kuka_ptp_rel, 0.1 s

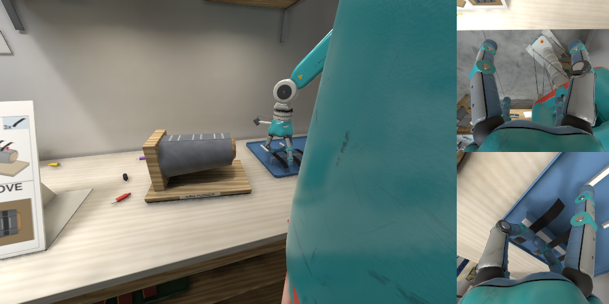R joints -9 106 -38 103 -79 41 -45, 229 -612 912, 0 0 -100, -70 -71 0, 0, tips 0 -5 108, 83 0 119, 0 8 106, -81 0 119. L joints 117 24 -72 85 -63 94 -2, 351 -49 1260, 0 0 -100, 0 -100 0, 126, tips 0 73 123, 73 0 123, 0 -73 123, -73 0 123. Torso joints 554. Base. Head -59 27. Camera 122 -79 1178, 45 -77 -45, -86 -51 0

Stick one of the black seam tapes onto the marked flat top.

R: PTP_REL {A1 -0.19, A2 1.02, A3 -0.03, A4 0.47, A5 0.98, A6 -0.36, A7 -0.35}
R: GRIP(0.0)
R: SET_thumb({thumb_x 0.0, thumb_y 0.3, thumb_z 2.1})
R: SET_index({index_x 6.6, index_y 0.0, index_z -5.1})
R: SET_middle({middle_x 0.0, middle_y 0.6, middle_z 2.3})
R: SET_ring({ring_x -9.1, ring_y 0.0, ring_z -6.0})
L: PTP_REL {A1 -0.02, A2 0.10, A3 0.02, A4 0.14, A5 0.01, A6 -0.02, A7 0.04}
